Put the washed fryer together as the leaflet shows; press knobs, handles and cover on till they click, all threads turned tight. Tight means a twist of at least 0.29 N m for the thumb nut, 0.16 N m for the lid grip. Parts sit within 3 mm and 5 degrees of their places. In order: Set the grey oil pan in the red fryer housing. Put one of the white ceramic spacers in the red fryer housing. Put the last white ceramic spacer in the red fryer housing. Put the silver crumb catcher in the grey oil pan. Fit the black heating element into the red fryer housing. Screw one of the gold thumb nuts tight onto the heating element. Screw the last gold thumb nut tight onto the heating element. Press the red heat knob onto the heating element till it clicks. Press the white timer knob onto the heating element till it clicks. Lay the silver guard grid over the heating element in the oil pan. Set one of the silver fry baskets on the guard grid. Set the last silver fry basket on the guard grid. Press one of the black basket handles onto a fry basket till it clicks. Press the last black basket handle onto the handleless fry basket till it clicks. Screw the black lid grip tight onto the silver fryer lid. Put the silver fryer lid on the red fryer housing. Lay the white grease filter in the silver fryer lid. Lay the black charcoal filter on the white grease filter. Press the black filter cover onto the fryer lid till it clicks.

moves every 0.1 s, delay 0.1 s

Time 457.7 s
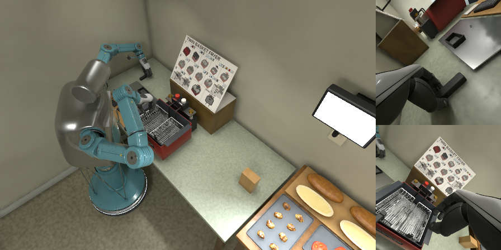C552 R448737465500600500577500564018t516530625i522563625m504563625e450721387 L418828642500600500429500571020t515472625i521436625m504437625e362754612

Lt502482494i500511496m500507498
Lt504464483i499522490m500512494
Lt506455474i499530485m501517492
L500499500i499530485m501517492
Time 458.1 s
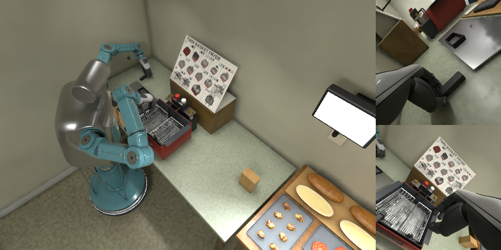C552 R448737465500600500577500564018t516530625i522563625m504563625e450721387 L418828642500600500429500571015t516468623i520438625m504438625e362754612

L500497500t506457475i500531485m501517492
L500491500t505459477i500530485
L500484500t504463481i500527488m501516493
L500479500t503467484i500523490m502513494
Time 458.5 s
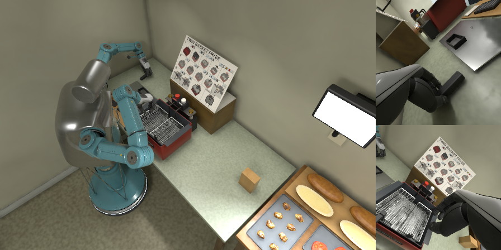C552 R449737465500600500577500564018t516530625i522563625m504563625e450721387 L418826642500600500429500571014t516467623i520438625m502439625e361753612

L499477500t502472488i500520492m502511495
L500485500t501476491i500517494m502510496
Lt500479492i499515494m501509496
L500500500t500480493i500514495m501508497
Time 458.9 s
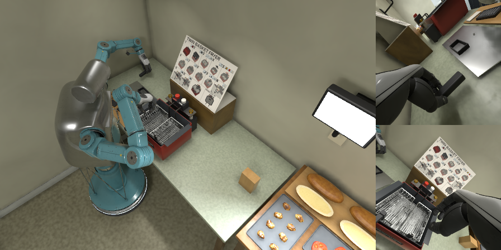C552 R448737465500600500577500564018t516530625i522563625m504563625e450721387 L418818642500600500429500571015t516468624i520438625m504439625e359749612

Lt500480493
L500499499t501475490i499516494m500510496
L504494493t501473490i499517494
L508488485t502471488i499519493m500512495
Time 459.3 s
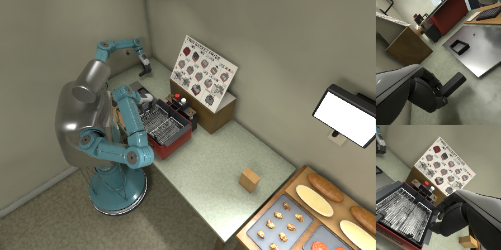C552 R448737465500600500577500564018t516530625i522563625m504563625e450721387 L418818642500600500429500571015t515469624i521438625m504438625e359749612

L514479474t502469487i499520492m501513494
L519472464t503470488m501513495
L521471456t502471489i498518493m500512495
L520475452t502473489i498516493e490490498
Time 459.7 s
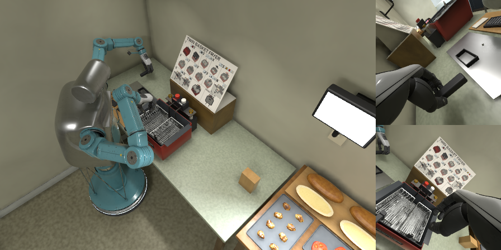C552 R448737465500600500577500564018t516530625i522563625m504563625e450721387 L424808630499600500429499571015t515469624i522439625m505438625e354743612

L518479450t502474490i498515494m500511495
L515481448t502477492i499514495m501510496
L511482446499501500500t502478492i499513495
L508482446t502479493
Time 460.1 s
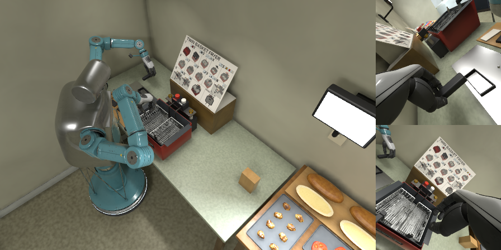C552 R449737465500600500577500564018t516530625i522563625m504563625e451722387 L431800608499600501429499571015t514469624i521439625m504438625e350739611

L505482445i500512496m500509496
L503482445
L501482445499501500500
L501483445
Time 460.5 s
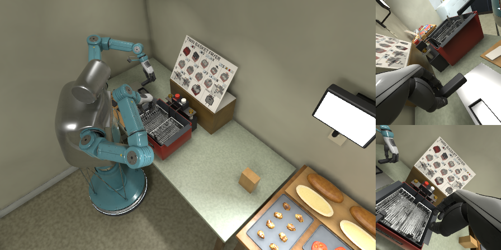C552 R448737465500600500577500564018t516530625i522563625m504563625e451722387 L433792585499600501430499571016t515469624i521439625m504439625e348736610

L500486445t502478492i499513495m500510496
L499490444
L498496444t503477492
L499501448t503476492i499514495
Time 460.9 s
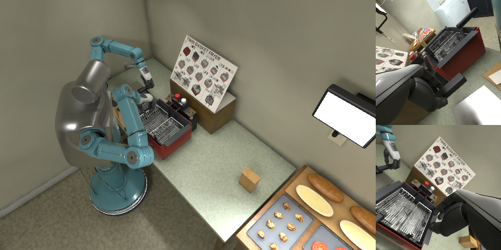C552 R448737465500600500577500564018t516530625i522563625m504563625e451722387 L433787561499600500430499572015t515469624i521439625m503439625e353740611

L500502467t503475491
L501500488499500500500
Lt502476492
hold
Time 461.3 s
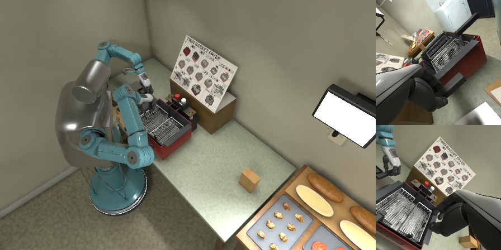C552 R449737465500600500577500564018t516530625i522563625m504563625e451722387 L433787550499600500430500572015t515469624i521439625m503439625e362749613

L500500500t502478492i499513495
R500496500e500498501 L499497500e500496500
R499490500e499494502 L499490500t502480493i499512496m501509496e499492499
R498483500e499488504 L499482500e500490499
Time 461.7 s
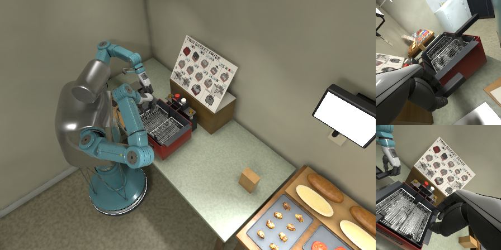C552 R449736465500600501577500564018t516530625i522563625m504563625e451721387 L433786550499600500430500572015t515469624i521439625m503439625e362748613

R498477500500500499500e497484503 L499477500e501488498
R499473500e496480503 L499474500i500512496e502487498
R500474500e495480502 L500474500e502486498
R500479500e496483501 L500479500e501486498
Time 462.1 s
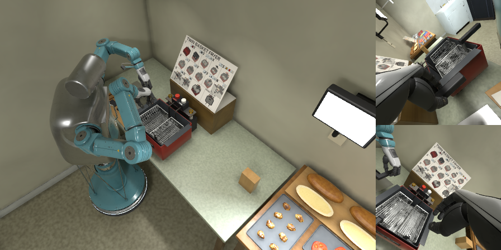C552 R448725465501600501577499564018t516530625i522563625m504563625e449714389 L432776549499600499431500572015t515469624i521439625m504439625e362743612

R500480500e496483500 L501479500e501486498
R500479500e496481500 L500478500e501485498
R500477500e496480500 L500477500e501484498
R500478500e496481501 L500479500e501484498
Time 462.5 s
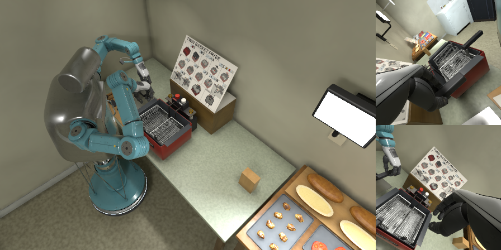C552 R448716465501600501577499564018t516530625i522563625m504563625e447706389 L432766549499600499430500572015t516469624i521439625m504439625e363737611

R501479500e497483501 L500480500e501485498
R501481500e497484501 L500481500e501486498
R501482500e497484500 L501482500e501487498
R500482500e497484501 L501481500e501486498
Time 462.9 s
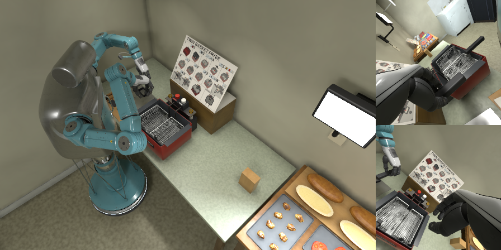C552 R448707465501600501577499564018t516530625i522563625m504563625e446699389 L432758549499600500430500572015t516469624i521439625m504439625e363731610

R500482500e498484501 L500481500e501485498
R501483500e499486502 L500483500e501487498
R501487500500500501500e499489501 L500488500e500487497
R501495500 L501494500e499492498
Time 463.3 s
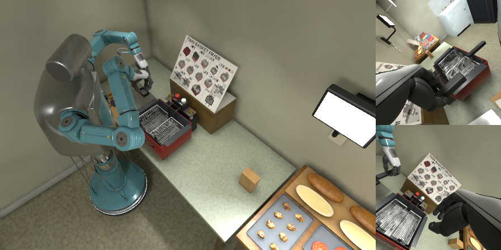C552 R448700465501600501577499564018t516530625i522563625m504563625e445692390 L433750549499600499431500572015t516469624i521439625m504439625e364725610

hold
hold
R501499500
hold
